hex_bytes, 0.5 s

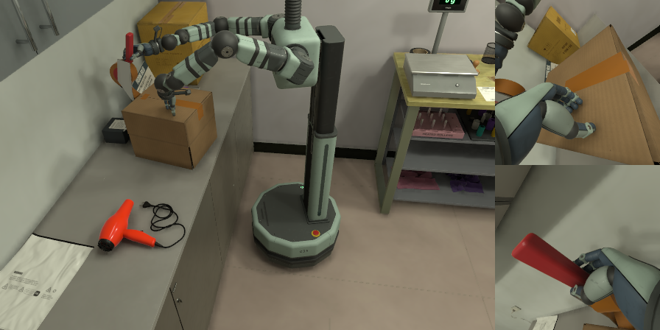R -538 651 1520, -37 1 -93, -93 9 37, 12, tips -1 26 101, 23 47 104, 2 54 106, -12 60 102. L -350 829 1360, 0 100 0, 23 0 -97, 39, tips 13 -14 105, 17 -65 105, 3 -65 105, -10 -66 102. Base. Camera 1895, -3 64 76, 100 4 0

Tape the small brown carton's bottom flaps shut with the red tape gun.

7ED5E182A7FA80040FFFF8008008008017FD7F77FA80D80480080080080080080080080080085D7F78107F58008008007F77F67F4800800800800800800
